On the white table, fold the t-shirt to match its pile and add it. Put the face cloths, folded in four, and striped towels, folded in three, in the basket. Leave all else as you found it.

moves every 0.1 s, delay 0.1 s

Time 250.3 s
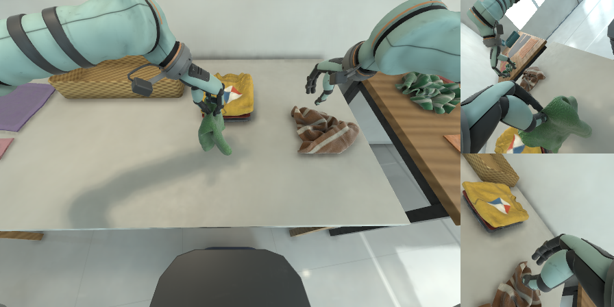C559 R553574338500600500481500598029t513519604i518561605m503560605e617528269 L487573322500600500400500493000t512467603i514453604m506462553e399534290 E500545

hold
hold
hold
hold
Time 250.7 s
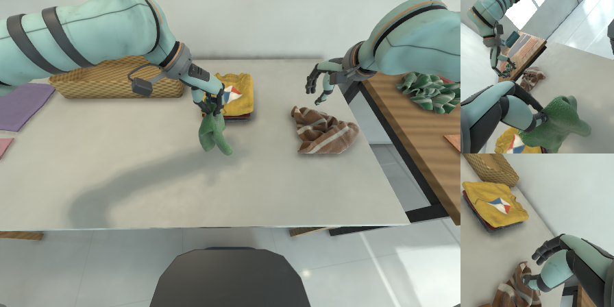C559 R553574338500600500481500598029t513519604i518561605m503560605e617528269 L487573322500600500400500493000t512467603i514453604m506462553e399534290 E500545

hold
L499499498500499498500
L498500497501499497500
L497501496501500495500
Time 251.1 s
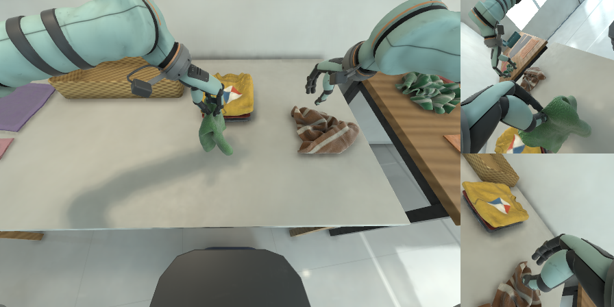C559 R553574338500600500481500598029t513519604i518561605m503560605e617528269 L487574322501600500400501492000t512467603i514453604m506462553e399535290 E500545

L495503495500500493500
L493505495500500491500
L490506495501500490500i505527484
L489507494501500490500
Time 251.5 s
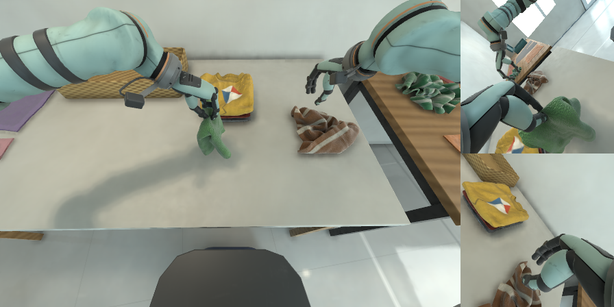C559 R553574338500600500481500598029t513519604i518561605m503560605e617528269 L485576320515599501401515492000t512467603i514453604m506462553e391541285 E500545

L488508494501500490500
L488508494501500490500
L487509495500500491500
L485510495500500492500
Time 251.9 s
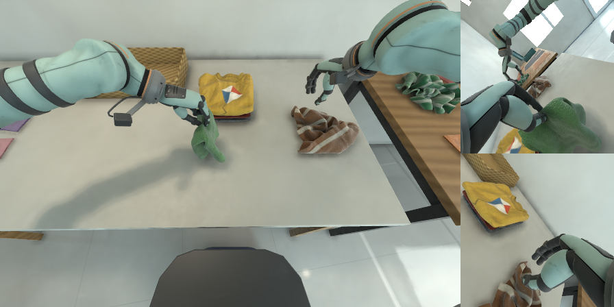C559 R553574338500600500481500598029t513519604i518561605m503560605e617528269 L481580319527596503404528492000t511466603i514453604m506462553e385546280 E500545

L482511495501500492500
L479512495501501493500
L477513495500501493500
L476514496500500493500
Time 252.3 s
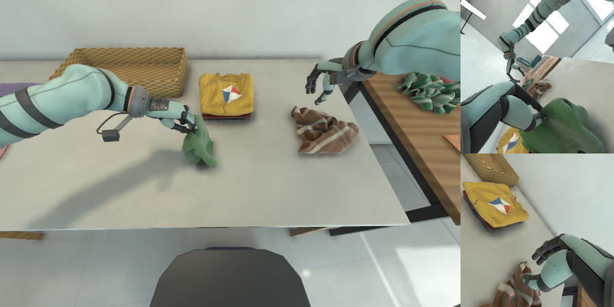C559 R553574338500600500481500598029t513519604i518561605m503560605e617528269 L471586317540592503409540493000t511466603i514453604m506462553e377555269 E500545

L475514496500500493500
L476514496501500494500
L477513497501500495500
L478513497500500496500e496517484
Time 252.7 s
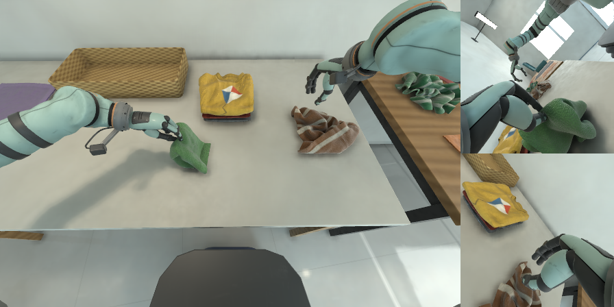C559 R553574338500600500481500598029t513519604i518561605m503560605e617528269 L462592316548588504412548493000t511466603i514453604m506462553e373560261 E500545

L479513497500500497500e498521485
L479513497500500497500e499521486
L478513498500500497500e500520486
L478513498500500497500e502520487
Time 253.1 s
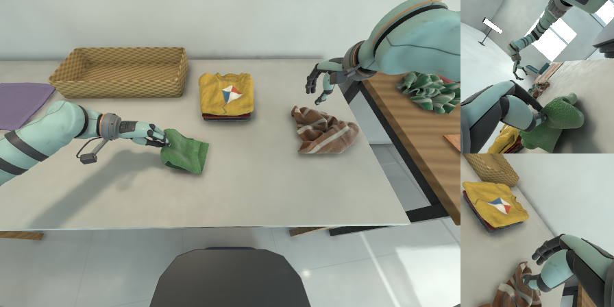C559 R553574338500600500481500598029t513519604i518561605m503560605e617528269 L451599315553585504415553493000t511466603i514453604m506462553e371570252 E500545

L478512497500500497500e503520488
L479512498500501498500e503519490
L479512499500500498500e504518492
L478511499e504515492
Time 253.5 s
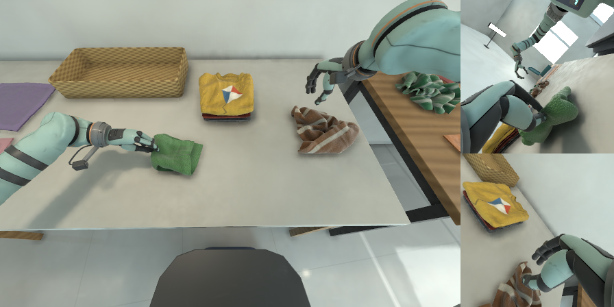C559 R553574338500600500481500598029t513519604i518561605m503560605e617528269 L441604315556582504418557493000t511466603i514453604m506462553e372577246 E500545

L478510498e505513494
L480509498e506513496
L483507499e506512498
L487505499e505510500
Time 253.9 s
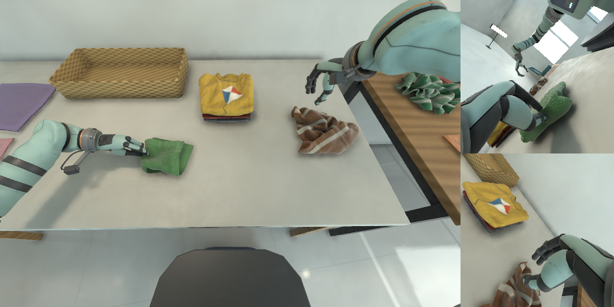C559 R553574338500600500481500598029t513519604i518561605m503560605e617528269 L433609315557582504418557493000t511466603i514453604m506462553e374582243 E500545

L491503499e504507501
L496501499
hold
hold
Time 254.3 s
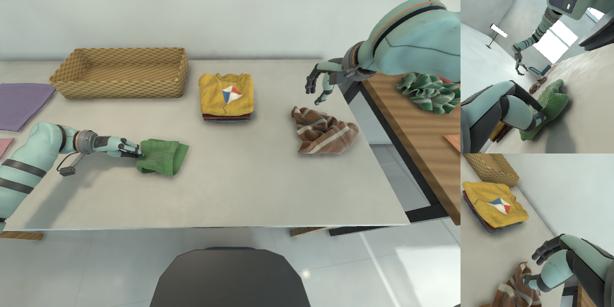C559 R553574338500600500481500598029t513519604i518561605m503560605e617528269 L430611315557582504418557493000t511466603i514453604m506462553e375585242 E500545

L499498499t505473486
L498497500t504480491i504521490m500500502e503504502
L498496500t502496498i501507497m500501506
L499497499t502506501i500497500m500500506
L498497499t502512502i499491501m500501507
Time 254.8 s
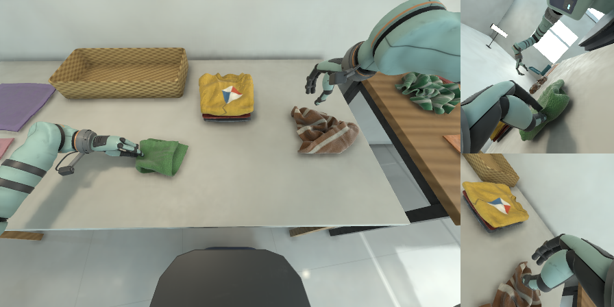C559 R553574338500600500481500598029t513519604i518561605m503560605e617528269 L429610315557582504418557493000t511467603i514452605m506463556e375586242 E500545

L498496499t502508502i499494501
L498496499t501511501i499491501
L498497499t500503500i499498500m500500501
L498497499t500506500i500495500
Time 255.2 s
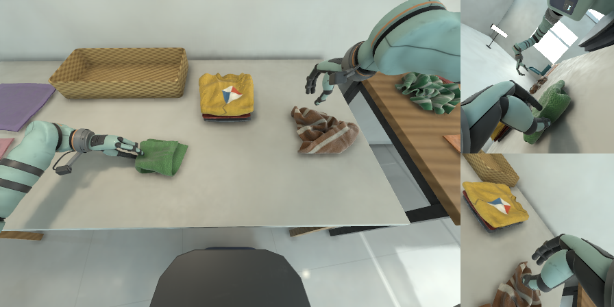C559 R553574338500600500481500598029t513519604i518561605m503560605e617528269 L428609315557582504418557493013t513479605i513443606m506464562e375585242 E500545

L499496499t500505500i500495500e503504502
Li500495500
hold
L500499499
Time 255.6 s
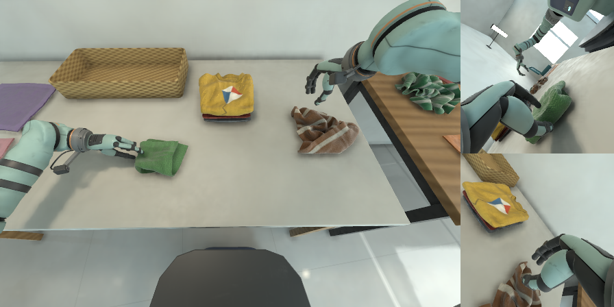C559 R553574338500600500481500598029t513519604i518561605m503560605e617528269 L427609315556582504418557493021t513484605i512437606m506464562e375586242 E500545

hold
L500498499
L497497499500500502500
L494495499500501504500
L492493499500501506500
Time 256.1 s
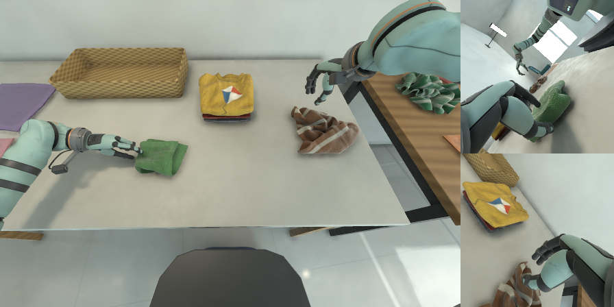C559 R553574338500600500481500598029t513519604i518561605m503560605e617528269 L426608315554584504416554494021t513484605i512437606m506464562e375584242 E500545

L491492499500500508500
L491491499500500510500
L494489499499501512500
L499487499499501512500
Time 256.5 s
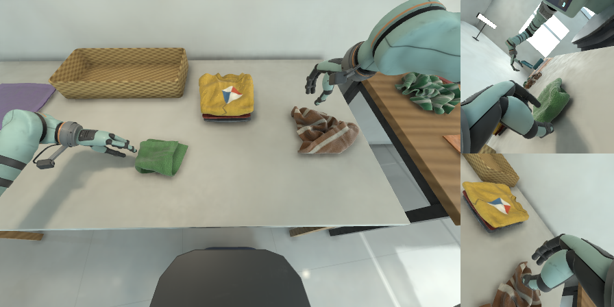C559 R553574338500600500481500598029t513519604i518561605m503560605e617528269 L422606315543590503410543494021t513484605i512437606m506464562e372580243 E500545

L505485500500502511500
L510483501500503511500
L514482501500503512500
L518482501500503512500
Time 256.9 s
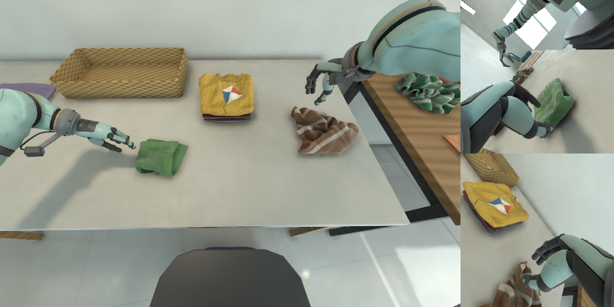C559 R553574338500600500481500598029t513519604i518561605m503560605e617528269 L425599315524597501403524497021t513484605i512437606m506464562e370569248 E500545

L521483502500502511500
L522485503500502511500
L523487503500503511500
L524491502500503509500
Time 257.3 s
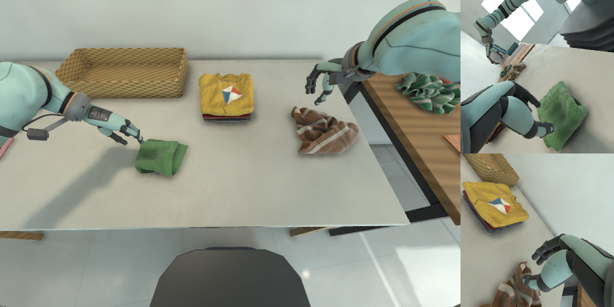C559 R553574338500600500481500598029t513519604i518561605m503560605e617528269 L433593317509600500400509501021t513484605i512437606m506464562e371565255 E500545

L524495502500503507500t500498500i500502500
L524499503
L526502504500502501500t500496500i500504500
L528505504500502500500t500493499i501506499
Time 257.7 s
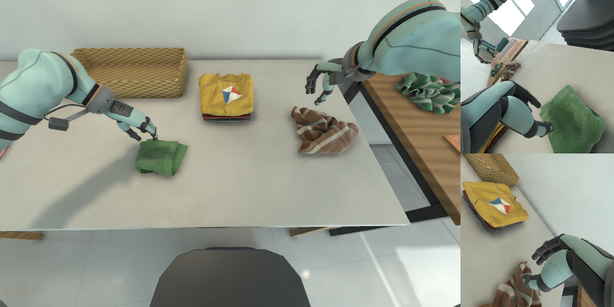C559 R553574338500600500481500598029t513519604i518561605m503560605e617528269 L444593318499600500400499505018t513482605i513439606m506464562e378564267 E500545

L529508504500502499500t500497500i500503500
L527509503t500499500i500501500
L524510503501501500500
L519507502501501500500i500501500
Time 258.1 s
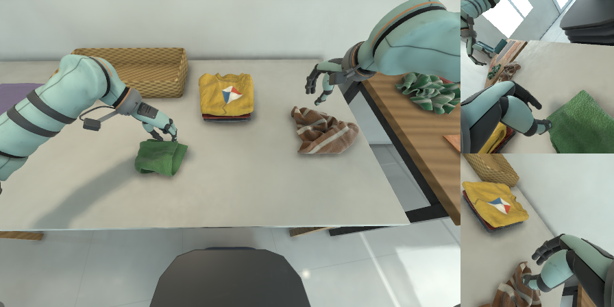C559 R553574338500600500481500598029t513519604i518561605m503560605e617528269 L456598320499600500400499508013t513479605i513442605m506464562e384569274 E500545

L514505501t500499500
L507502500
hold
hold
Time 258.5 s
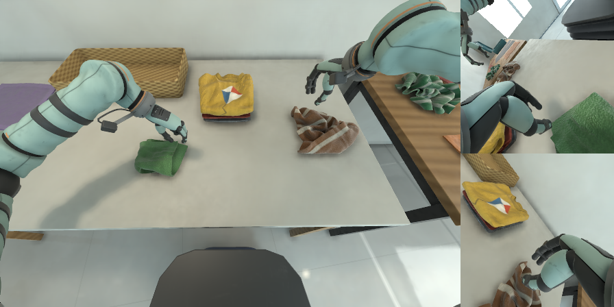C559 R553574338500600500481500598029t513519604i518561605m503560605e617528269 L460599321500600500400500508012t513478605i513443605m506464562e387571276 E500545

hold
L500499499
hold
L500499499
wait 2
L500502500
L501505501i500501500
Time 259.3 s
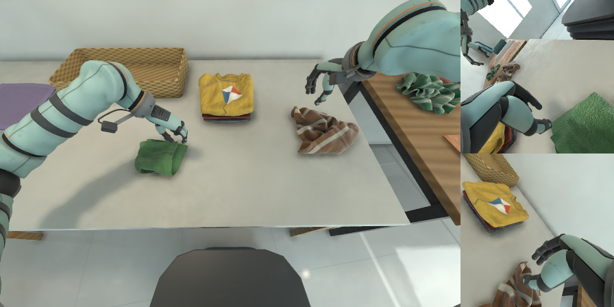C559 R553574338500600500481500598029t513519604i518561605m503560605e617528269 L460600321500600500400500508012t513478605i513443605m506464562e387571275 E500545

L501508502
L501511503t500499500i500501500
L501514502
L501515501
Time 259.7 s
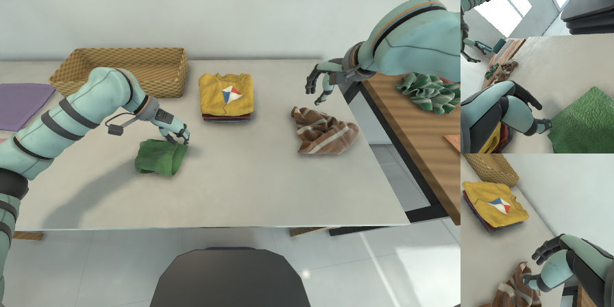C559 R553574338500600500481500598029t513519604i518561605m503560605e617528269 L461606322500600500400500508011t513478605i513444606m506464562e388574275 E500545

L501515500
L500513499
L500509499
L500506499
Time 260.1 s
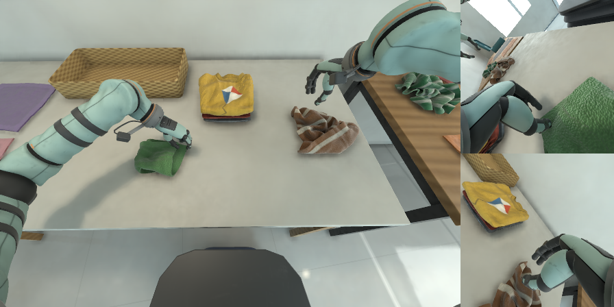C559 R553574338500600500481500598029t513519604i518561605m503560605e617528269 L461611323500600500400500508011t513477605i513444606m506464562e389577274 E500545

L500502499500500499500
hold
L500499499
hold
hold
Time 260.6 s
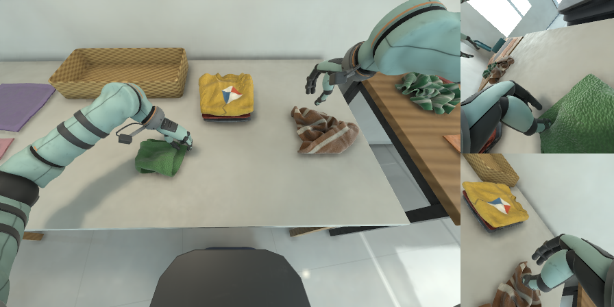C559 R553574338500600500481500598029t513519604i518561605m503560605e617528269 L461613323501600500400501508011t513477605i513444606m506464562e390579274 E500545

L500499499
L500500499t499500500
hold
Lt499500499
L499499499
L499500499t500499500i500501500
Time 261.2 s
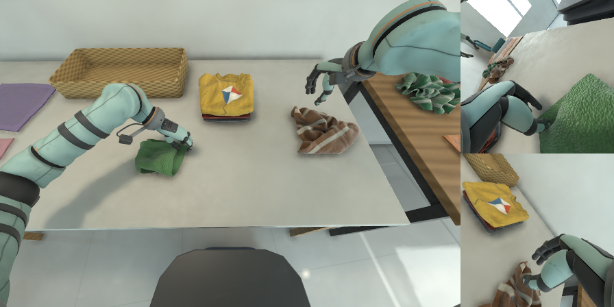C559 R553574338500600500481500598029t513519604i518561605m503560605e617528269 L461613323501600500400501508010t512477604i513444606m506464562e390579274 E500545

Lt501493499i501507498
L499500499t500500501i499502500
Lt501495499i501507499
Lt501487496i502514496m500500498
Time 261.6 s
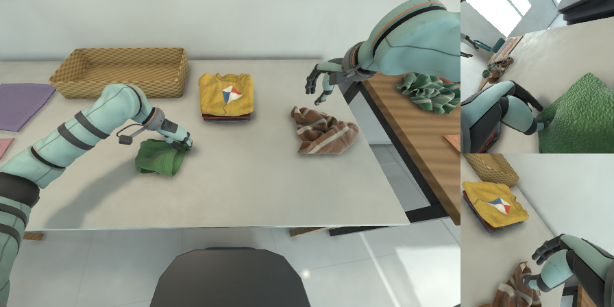C559 R553574338500600500481500598029t513519604i518561605m503560605e617528269 L461614323501600500400501508006t513474604i513447605m506464562e389579273 E500545

L500500499t500497499i500503499m499500500
Lt501490497i501508497m500500499
Lt501489496i501509496m500500497
L499499499t501493498i501506498m500500497
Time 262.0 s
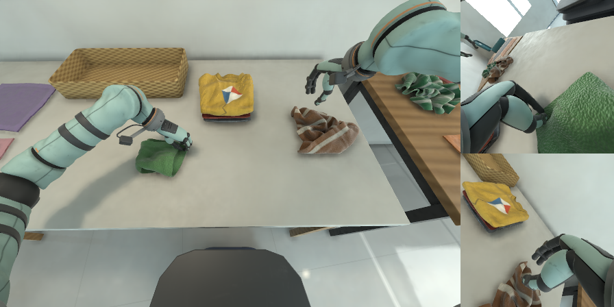C559 R553574338500600500481500598029t513519604i518561605m503560605e617528269 L461614323501600500400501508000t513467602i514456603m505464561e390579273 E500545

Lt500498500i500501500m500500497
L500500499t500500501i500499501m500500497
Lt500501501i500499501
Lt500501501i500499501m500500498
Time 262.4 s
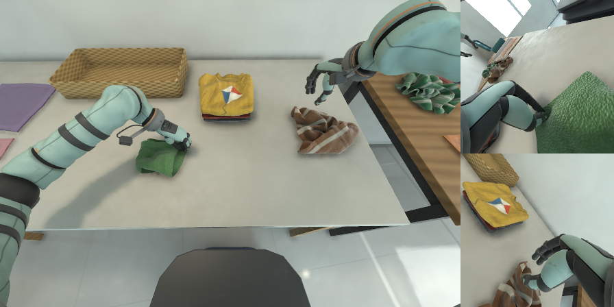C559 R553574338500600500481500598029t513519604i518561605m503560605e617528269 L461614323501600500400501508000t513466603i514456604m505464556e389579273 E500545

Lt500502501i500498501
L500501499m500500501
Lm500500502
Lt500503501i499498501
L499500499i499497501m500500502
Lt500504501i499496501m500500504
L499501500i499495501m500500504
L498501499i499496501m500500503
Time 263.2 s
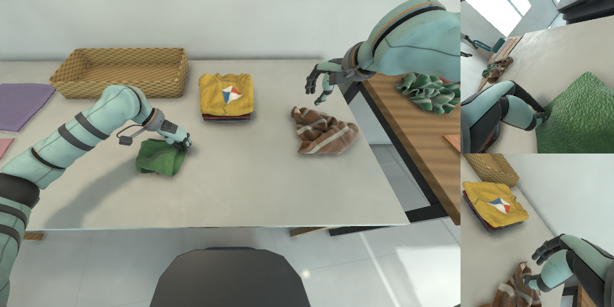C559 R553574338500600500481500598029t513519604i518561605m503560605e617528269 L460614323501600500400501508000t513466603i514455604m505464561e389579273 E500545

Lt500496499i501505499m500500501
Lt501486494i503515493m500500498
Lt503477488i505524486m500500497
Lt503476487i505523486
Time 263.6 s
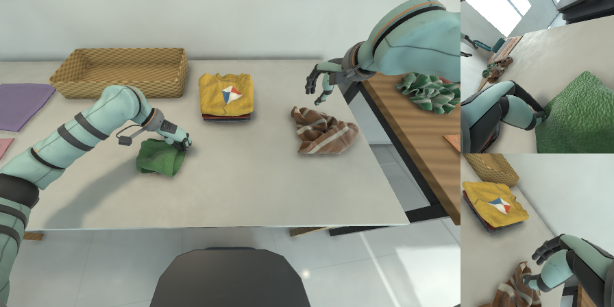C559 R553574338500600500481500598029t513519604i518561605m503560605e617528269 L460614323501600500400501508000t513464602i514457603m505464560e389579273 E500545

L499501499t504475486i505524485m500500497
hold
L499500500m500500497
L499500500i505523485
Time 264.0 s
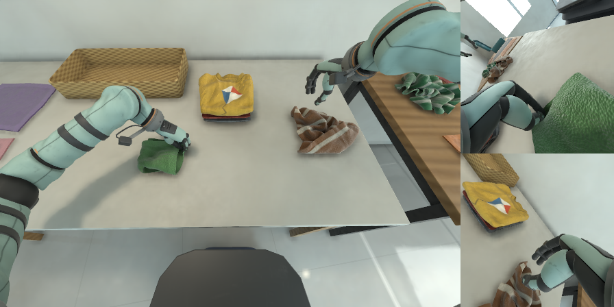C559 R553574338500600500481500598029t513519604i518561605m503560605e617528269 L460615323501600500400501508000t508457599i516465600m505464557e389579273 E500545

Lt508482490i503516489m500500498
Li502511493m500500498
L500499498m500500498
Lm500500498
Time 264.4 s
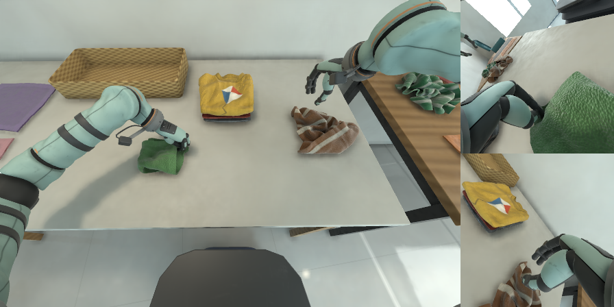C559 R553574338500600500481500598029t513519604i518561605m503560605e617528269 L460615323501600500400501508000t509453598i517470598m505463555e389579273 E500545

Lt507486492m500500498
Lm500500498
L500498499m500500498
L500495499
L499491499t506489494
L499487499i502507495
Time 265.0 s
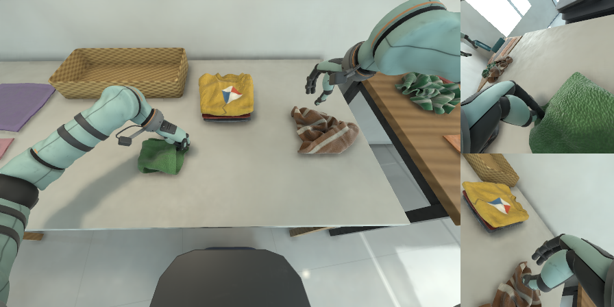C559 R553574338500600500481500598029t513519604i518561605m503560605e617528269 L460614323501600500400501508000t509451597i517473596m505461554e389579273 E500545

L499483500t503519508i497483509m500502508
L499488500t503516508i497485509
L500495499i498488507
Lt505508504i499492504
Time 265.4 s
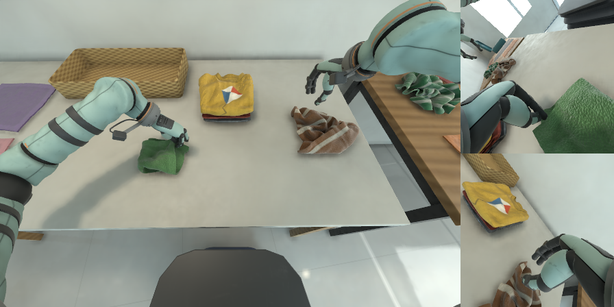C559 R553574338500600500481500598029t513519604i518561605m503560605e617528269 L459609323500600500400501508000t508457601i516467601m505463561e388576274 E500545

Lt505507504i499494503
Lt505505503i499495502
R499499498 Lt506503503
R497499497501497500500 L500498499t506501503
R494499496501495500500 L500497499t506498501i499496502
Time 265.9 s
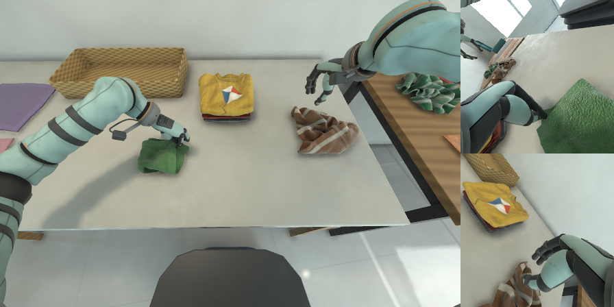C559 R553574338500600500481500598029t513519604i518561605m503560605e617528269 L459609323501600500400501508000t507458602i516466602m505463562e388576274 E500545

R490500494501492501500 L499495499t508488494i502509496m500501498
R486502492501490501500 L499495499500499500500t510474486i505521486m500500497
R483502491502488501500 L499494499t511469482i506526480m500500497
R481503490502486501500 L499494499t510473485i505522482
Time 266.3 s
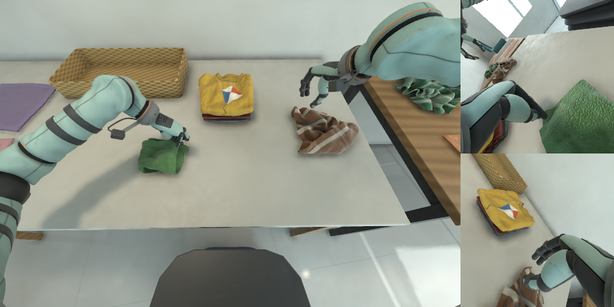C559 R549575336499600502469498595029t513519604i518561605m503560605e617529269 L459608323501600500400501507000t507454601i516468601m505462561e388575274 E500545

R480504488502485501500 L500494499t506509504i497484507m500500498
R480505488502486502500 L500494499500499500500t505513504i497478512m500502500
R479506488502486502500 L499493499t505511503m500503501
R478506487502486501500 L499493499t505502499i500493504m500500498
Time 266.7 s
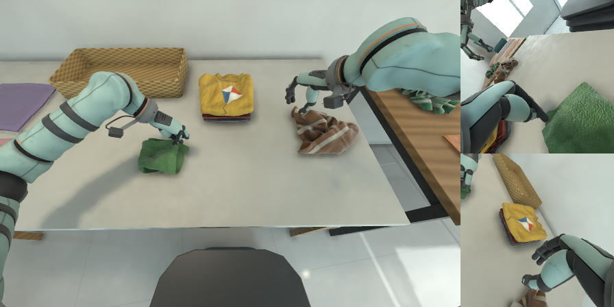C559 R539578331496600505448494585029t513519604i518561605m503560605e617532271 L459605323501600500400501506000t507457602i516467602m505461560e387574274 E500545

R478506487502486501500 L499494499t504503500i501495502m500500497
R478507486502486502500 L499494499500499500500
R477507486502486502500 L500494499t503505502i500493503m500502500
R477507486502486503500 L500494499t503503501i501495502m500502500
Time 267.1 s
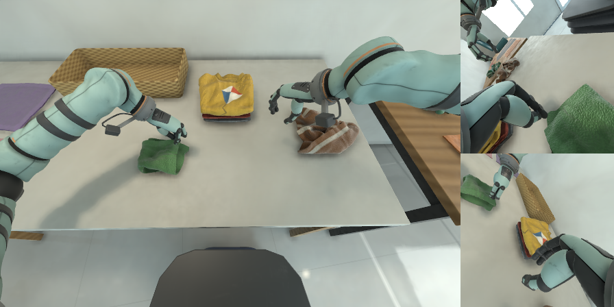C559 R529581325493600507431490571029t513519604i518561605m503560605e615536275 L459603323501600500400501505000t508458601i517465602m505461558e387572274 E500545

R476508486502486504500 L499494499
R475510485502486504500 L499493499501499500500m500501499
R475511484502486504500 L499493499t502503501
R474511483502487505500 L499494499
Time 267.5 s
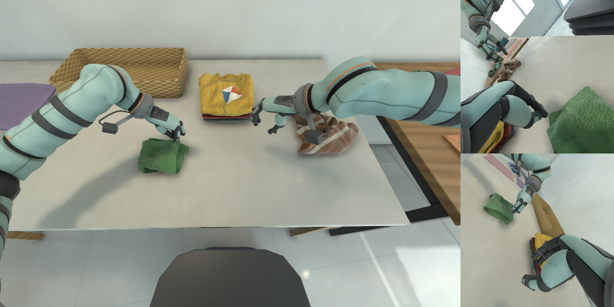C559 R519585320487599508419485557029t513519604i518561605m503560605e613540278 L459601323501600500400501505000t508458601i517464603m505463558e386571274 E500545

R473512483502487505500 L500494499
R473514483502486504500 L500494499500499501500
R473514483502486504500 L500494499i501496502
R473514482502487504500e484517512 L500494499
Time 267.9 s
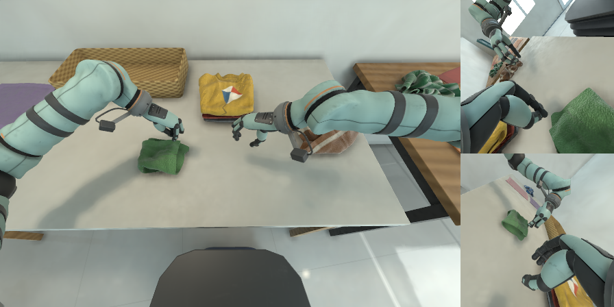C559 R505592312478597507409477535029t513519604i518561605m503560605e606551284 L458599323500600500400500503000t508459601i517464603m505463557e386569275 E500545

R475513483502488504500 L499494498
R478511486501490504500 L499494498500499500500
R484508489501493503500 L500495499
R490505492501495502500
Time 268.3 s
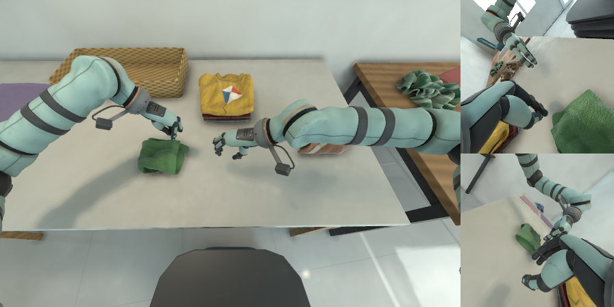C559 R495598306472596505406471519029t513519604i518561605m503560605e600557287 L458597323500600500400500503000t508459601i518462604m505463557e385568275 E500545

hold
R499500498
hold
hold
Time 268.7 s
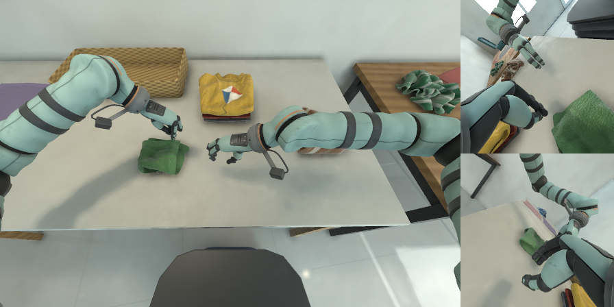C559 R493599305471595505406470516029t513519604i518561605m503560605e599558288 L458597323500600500400500503000t508459601i518462604m505463557e385568275 E500545

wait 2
Lt501502500i501498501
Lt500505501i501493502m500500502
Lt499518504i501479505m500502515
Lt500535504i502462503m499483538
Lt502543501i502459500m498454544
